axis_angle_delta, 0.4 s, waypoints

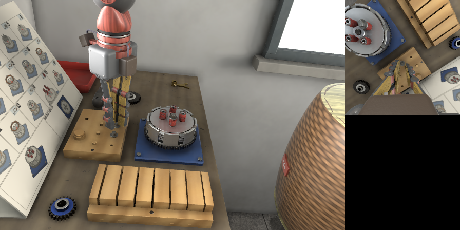R 629 66 894, 0 0 -100, 36 93 0, 16. Base. Camera 432 551 1256, 11 -83 -55, -97 -20 12

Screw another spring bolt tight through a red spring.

position: 0.1 0.0 -2.8; rotation: 0.00 -0.02 1.00 3.7
base: 0.0 0.0 0.0
